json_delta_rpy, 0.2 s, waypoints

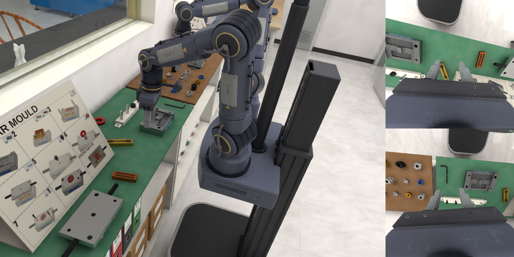R 373 -185 219, 0 0 -100, -17 99 0, 46. L 355 174 152, 0 -1 -100, -13 99 -1, 46. Base. Camera 45 984 724, 16 -81 -56, -95 -27 13

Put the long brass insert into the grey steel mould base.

{"right": {"position": {"x": 20.1, "y": 60.1, "z": -27.6}, "rotation": {"roll": 0.0, "pitch": 0.1, "yaw": 3.0}}, "left": {"position": {"x": -6.8, "y": 54.9, "z": -35.5}, "rotation": {"roll": 0.5, "pitch": -0.1, "yaw": 2.0}}, "base": {"forward": 0.0, "left": -0.2, "turn_left": 0.0}}
